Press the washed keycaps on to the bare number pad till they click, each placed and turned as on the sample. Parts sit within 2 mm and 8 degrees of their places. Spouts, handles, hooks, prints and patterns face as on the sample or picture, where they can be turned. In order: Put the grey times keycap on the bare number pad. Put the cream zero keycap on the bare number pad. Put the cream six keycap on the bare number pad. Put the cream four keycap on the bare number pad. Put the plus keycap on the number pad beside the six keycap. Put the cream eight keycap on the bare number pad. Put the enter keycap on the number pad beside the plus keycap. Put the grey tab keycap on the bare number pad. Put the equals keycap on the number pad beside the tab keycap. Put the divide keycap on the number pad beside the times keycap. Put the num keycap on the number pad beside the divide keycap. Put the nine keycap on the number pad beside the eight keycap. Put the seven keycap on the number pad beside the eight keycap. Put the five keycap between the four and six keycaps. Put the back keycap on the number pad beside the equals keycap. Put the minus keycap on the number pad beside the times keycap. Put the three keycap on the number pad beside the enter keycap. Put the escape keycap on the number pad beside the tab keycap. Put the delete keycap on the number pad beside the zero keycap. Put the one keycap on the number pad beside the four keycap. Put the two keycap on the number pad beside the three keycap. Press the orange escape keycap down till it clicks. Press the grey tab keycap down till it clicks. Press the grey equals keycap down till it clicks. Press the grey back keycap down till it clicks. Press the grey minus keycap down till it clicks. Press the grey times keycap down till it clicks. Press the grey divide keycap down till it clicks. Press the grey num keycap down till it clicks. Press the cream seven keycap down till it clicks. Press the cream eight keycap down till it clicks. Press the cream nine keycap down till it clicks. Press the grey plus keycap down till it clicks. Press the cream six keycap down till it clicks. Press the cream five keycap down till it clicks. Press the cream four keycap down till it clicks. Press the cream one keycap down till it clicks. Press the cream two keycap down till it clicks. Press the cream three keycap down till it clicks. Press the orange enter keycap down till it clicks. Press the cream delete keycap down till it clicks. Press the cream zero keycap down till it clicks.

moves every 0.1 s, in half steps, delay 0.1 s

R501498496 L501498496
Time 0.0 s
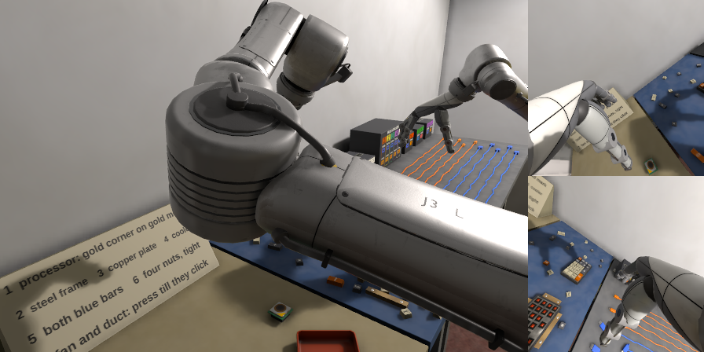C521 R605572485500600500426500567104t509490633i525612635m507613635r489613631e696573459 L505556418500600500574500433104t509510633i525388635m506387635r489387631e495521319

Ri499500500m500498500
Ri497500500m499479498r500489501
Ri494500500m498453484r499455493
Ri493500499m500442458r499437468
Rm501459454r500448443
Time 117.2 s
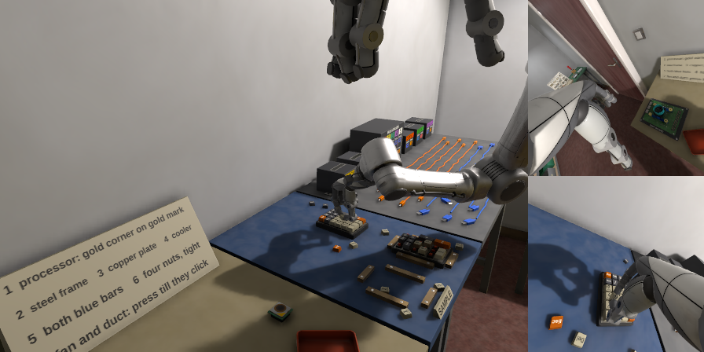C521 R554620478499600501458499591003t517536623i519564624m507547573r489544565e651591469 L531503322500600500595500532104t509510633i525388635m506387635r489387631e612468265

R595502447500476500500e600486502
R597502447498476498500e600482502
R597504447498476498500e600476502
R595508447500476498500e599470504
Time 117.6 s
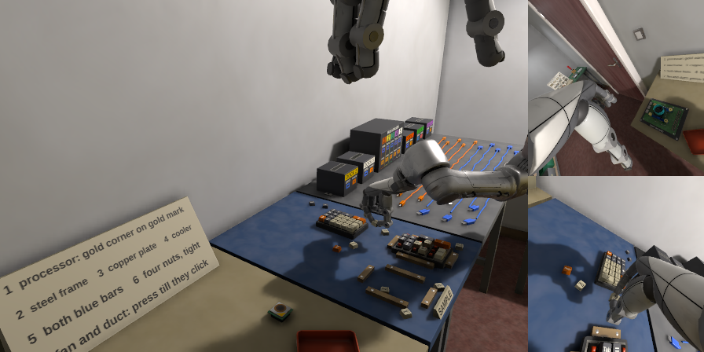C521 R574620467499600501443499582003t517536623i519564624m507547573r489544565e672589469 L531503322500600500595500532104t509510633i525388635m506387635r489387631e612468265

R586510451500476498500
R575510460498476498500
R555510470498480500500
R539508480498486500500
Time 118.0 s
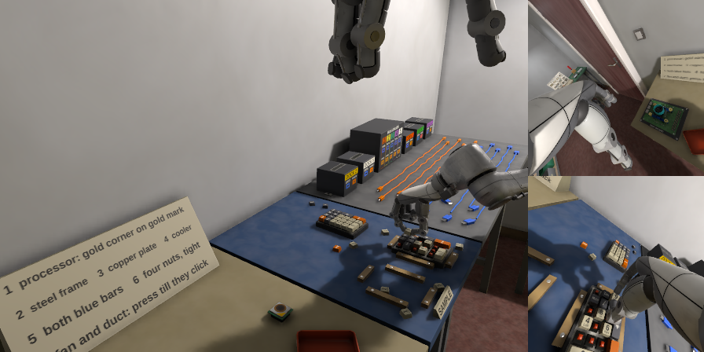C521 R591622458500600501430499572003t517536623i519564624m507547573r489544565e692582470 L531503322500600500595500532104t509510633i525388635m506387635r489387631e612468265

R520506490498492500500
hold
hold
hold
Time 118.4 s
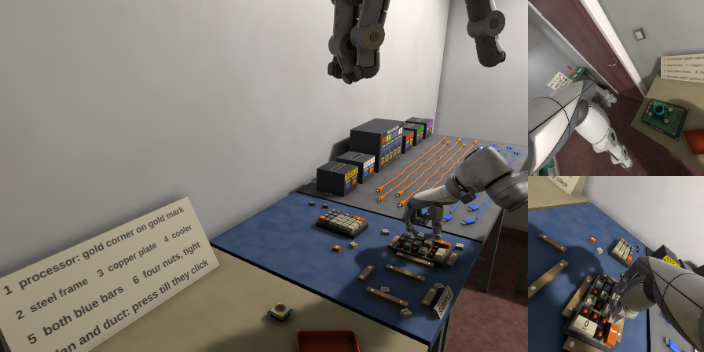C521 R596623455499600500425499567003t517536623i519564624m507547573r489544565e697578472 L531503322500600500595500532104t509510633i525388635m506387635r489387631e612468265

R502502502500492498500
R502504502502486498500t500504499i500497500m500500499
R502506502502488498500t500501500i500499500m500500499
R502506500t500499500i500500499m500500501
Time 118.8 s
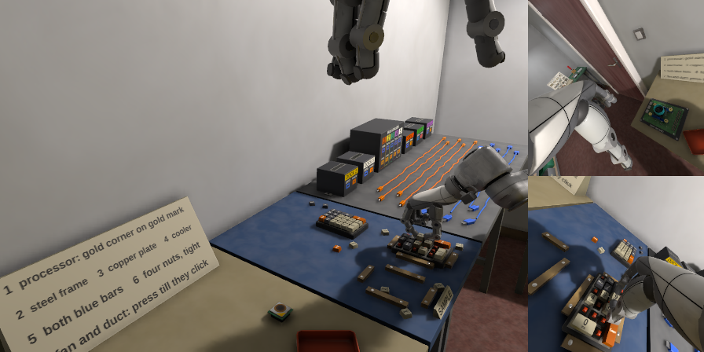C521 R596623455500600500422500563003t517536623i519564624m507547573r489544565e697577474 L531503322500600500595500532104t509510633i525388635m506387635r489387631e612468265

Ri500500499m500500501
Rt500499500i500501500
Rt500499500i500501500
Rt500497500i500504500
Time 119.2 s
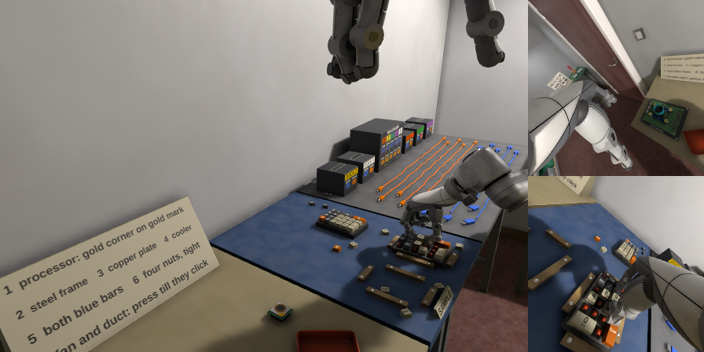C521 R596624455501600501421500561005t517535623i518565624m507547574r489544565e697577475 L530503322500600500595500532104t509510633i525388635m506387635r489387631e612468265

Rt500496500
Rm500500502r500500502
Rt500499500m500500504r500499504
R502488500m500500505r500499505e495498507
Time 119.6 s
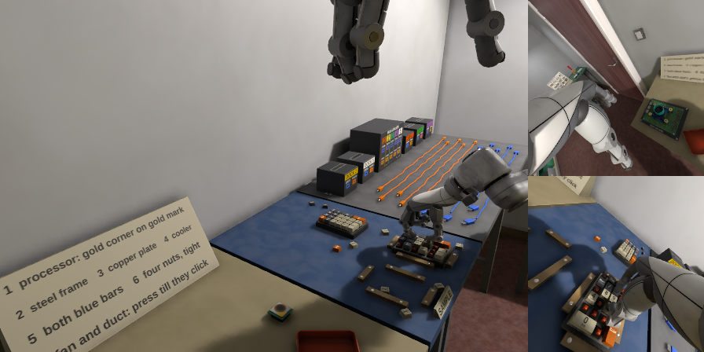C521 R596624455501600500421500561011t516531623i518569624m507547574r489544565e697577475 L531503322500600500595500532104t509510633i525388635m506387635r489387631e612468265

R502478500498500502500e498496509
R508478500498498502500m499500502r500500503e506494509
R520486500m499500501e516490507
R539492500500496500500m500500501
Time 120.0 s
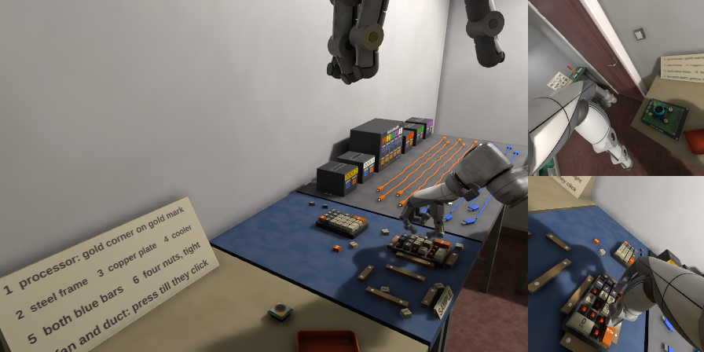C521 R597621455500600500421500561011t516531623i518569624m507547579r489543570e698576476 L530503322500600500595500532104t509510633i525388635m506387635r489387631e612468265

R555494501500494500500
R569496500500492500500
R578498500500492500500
R573500499500492500500e567436509
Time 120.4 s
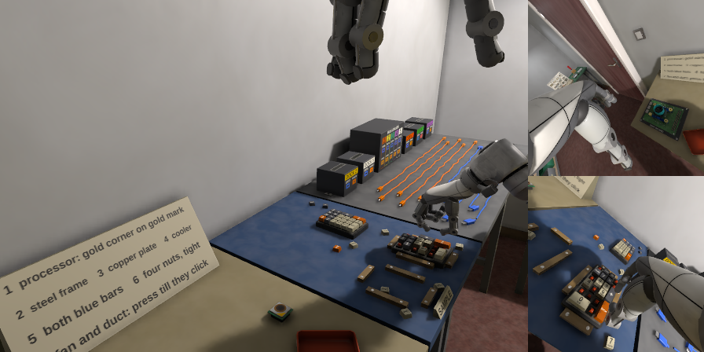C521 R607620455500600500418500558011t516531623i518569624m507547580r489543571e708568478 L531503322500600500595500532104t509510633i525388635m506387635r489387631e612468265

R565502499500492500500e555440511
R549504500500494500500
R533504501498496500500
R516500501
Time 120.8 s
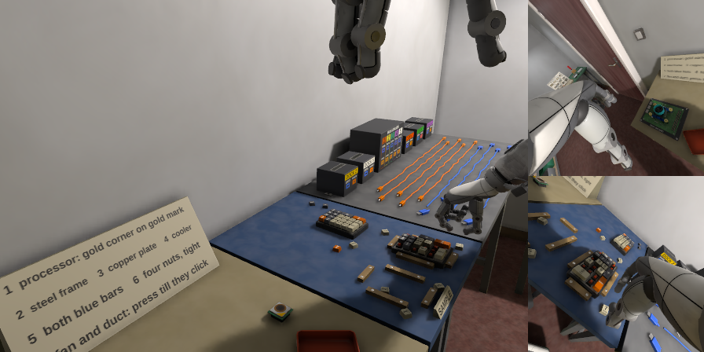C521 R620621455500600500415500553011t516531623i518569624m507547580r489543571e720556479 L531503322500600500595500532104t509510633i525388635m506387635r489387631e612468265

hold
hold
hold
hold
R502522500
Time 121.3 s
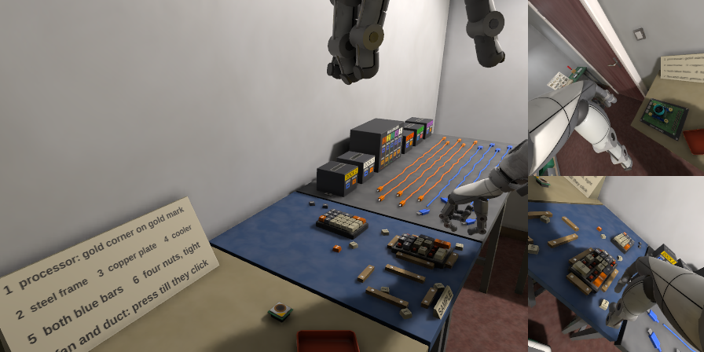C521 R622621455500600500415500553011t516531623i518569624m507547580r489543571e722554479 L531503322500600500595500532104t509510633i525388635m506387635r489387631e612468265

R502542500502498500500
R502548502
R500540500e489514498
R502528500
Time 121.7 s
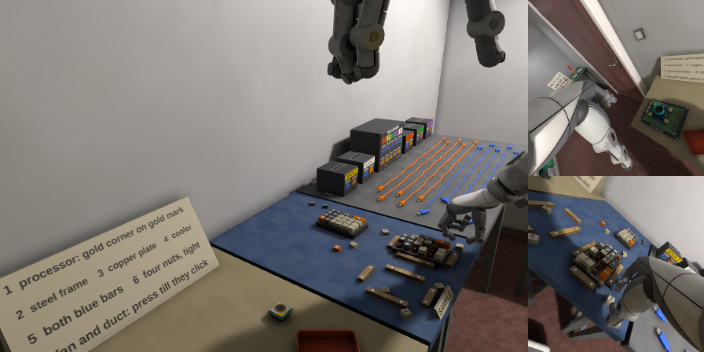C521 R622629455500600500415500552011t516531623i518569624m507547580r489543571e721556478 L531503322500600500595500532104t509510633i525388635m506387635r489387631e612468265

R502516502
R502506502
hold
hold
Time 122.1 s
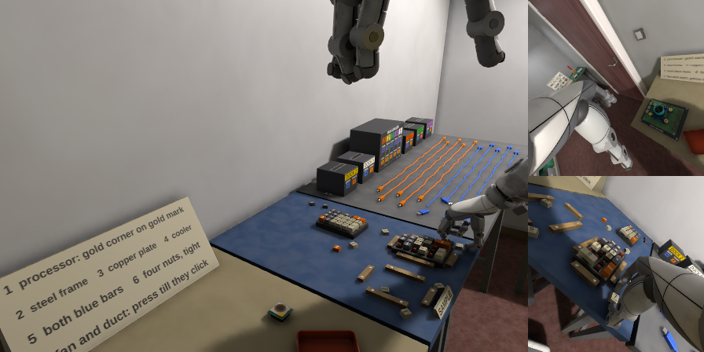C521 R622632455500600500415500552011t516531623i518569624m507547580r489543571e720557478 L531503322500600500595500532104t509510633i525388635m506387635r489387631e612468265

Rt501505500i500496500
Rt501506500i500495500
Rt501506500i500495500
Rt501506500i500494500
R502500500t500503499i500497499
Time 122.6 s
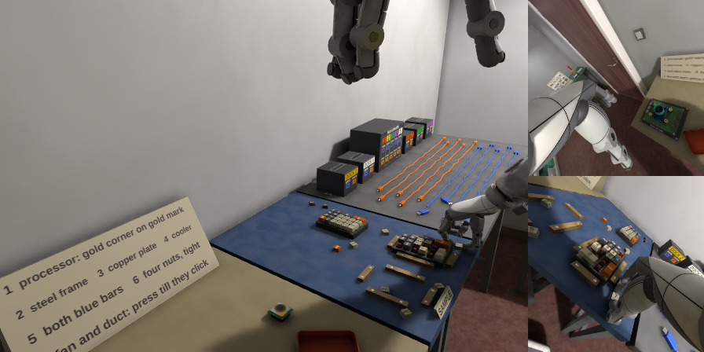C521 R622632455500600500415500552004t517536623i518566624m507547580r489543571e720557477 L531503322500600500595500532104t509510633i525388635m506387635r489387631e612468265

Rt501504498i501496498m500500498r500500497
R502496500i501496497m500500496
R502486500r500500497
R496472499500502500500m500500497r500500497
R487458497500504500500m500500497
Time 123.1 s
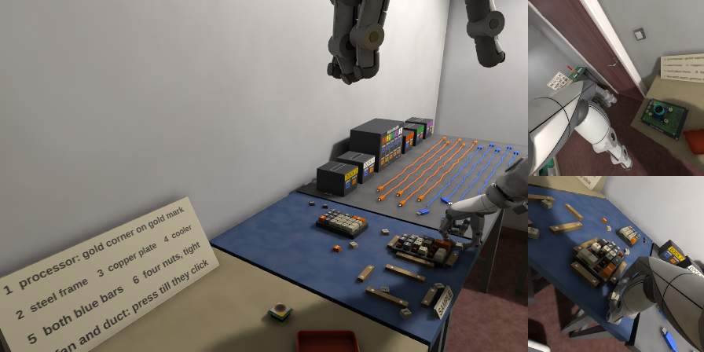C521 R622631455500600500415500552003t517537623i519565624m507547576r489543568e721557477 L531503322500600500595500532104t509510633i525388635m506387635r489387631e612468265

R470456492500508500500e473530496
R446462487500510500500m500501498r500501498
R425474483500510500500
R410486480500512500500
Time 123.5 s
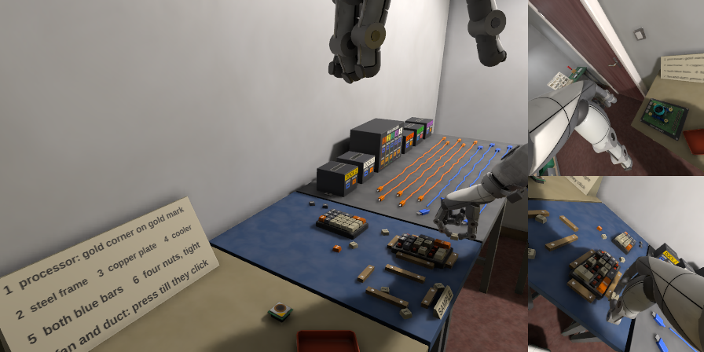C521 R615623454500600500417500556003t517537623i519565624m507547573r489544566e716562476 L531503322500600500595500532104t509510633i525388635m506387635r489387631e612468265

R410496480500512500500e399588466
R418502480500512500500e403574467
R436506485502510500500e422554469
R455506489502508500500e443536473
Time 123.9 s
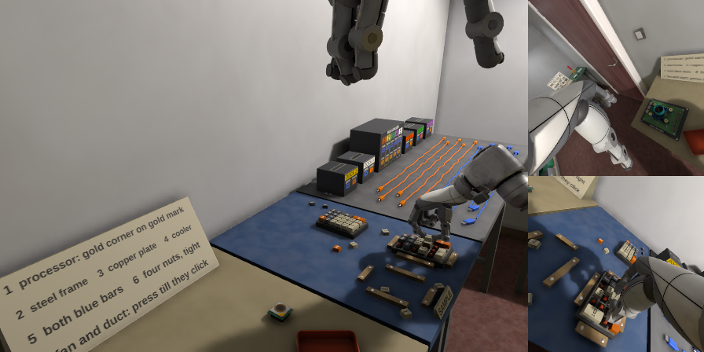C521 R597621450500600500422500563003t517537623i519565624m507548573r489544565e697579470 L530503322500600500595500532104t509510633i525388635m506387635r489387631e612468265

R474504493500506500500e466522485
hold
R500500500
hold
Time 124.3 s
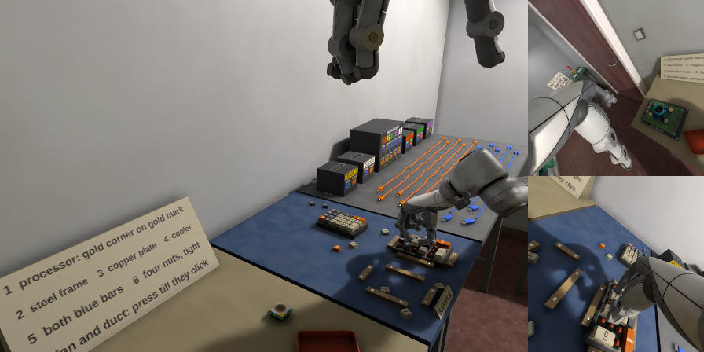C521 R590623448501600500425501566003t517537623i519565624m507548573r489544565e690584466 L531503322500600500595500532104t509510633i525388635m506387635r489387631e612468265

hold
R502504500500502502500
R504506501t500503499i500498499
R504508501500502502500t500501500i500499500
R502506502t500499500i500501500
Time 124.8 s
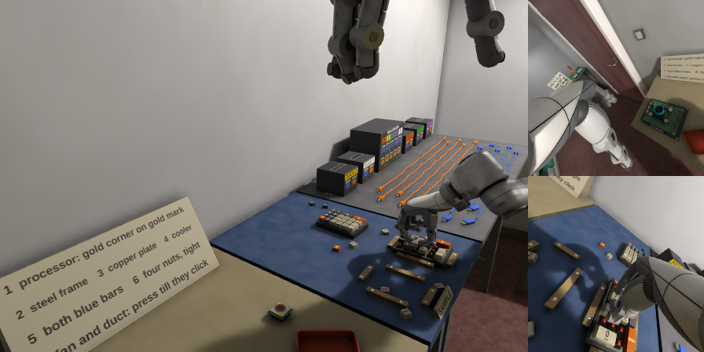C521 R590624448500600500426500567003t517537623i519565624m507548573r489544565e690584465 L530503322500600500595500532104t509510633i525388635m506387635r489387631e612468265

hold
Rt500499500
Rt500499500i500501500
Rt500497500i500504500
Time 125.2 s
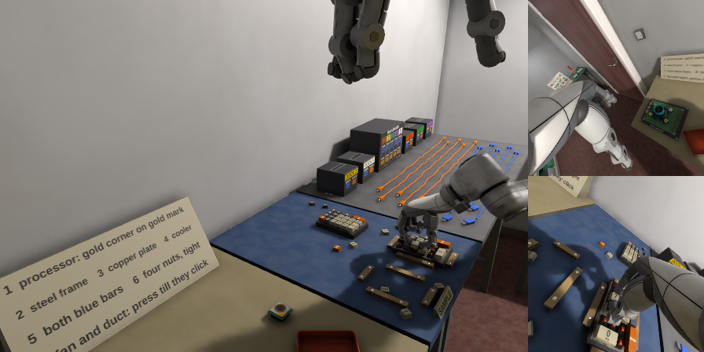C521 R590624448499600500426499567005t517535623i519566624m507548573r489544565e691584465 L531503322500600500595500532104t509510633i525388635m506387635r489387631e612468265

Rt499496500i499505500
hold
Rt500499500i500501500
hold
